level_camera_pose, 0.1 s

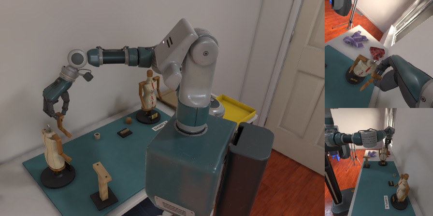R -354 605 878, -3 100 3, -73 0 -69, 15, tips 15 30 124, 23 61 126, 6 60 125, -10 42 56, -22 42 51. Base. Camera 891, 3 54 84, 100 -5 0
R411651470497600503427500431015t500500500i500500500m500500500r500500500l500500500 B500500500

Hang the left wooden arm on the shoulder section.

R400650475496600504430500428000t501514496i499492498m500493498r500499501
